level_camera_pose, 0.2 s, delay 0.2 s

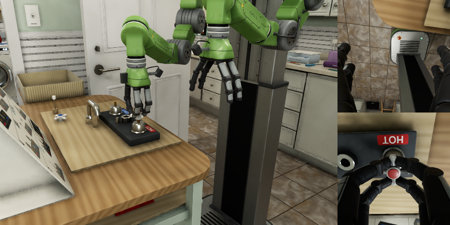R -97 303 844, 1 100 1, 53 0 -85, 4, tips 18 -10 146, 18 9 146, -18 10 146, -18 -11 146. L 132 208 764, 0 100 0, -61 0 79, 126, tips 18 74 147, 18 -74 147, -18 -74 147, -18 74 147. Base. Camera 406, 0 34 94, 100 -1 0
R476576461501600501553500415004t500500500i500500500m500500500r500500500 L533552441500600500439500579126t500500500i500500500m500500500r500500500 B500500500

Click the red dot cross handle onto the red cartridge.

R476577461501600501553500415000t500512495i500481491m500481491r500518491
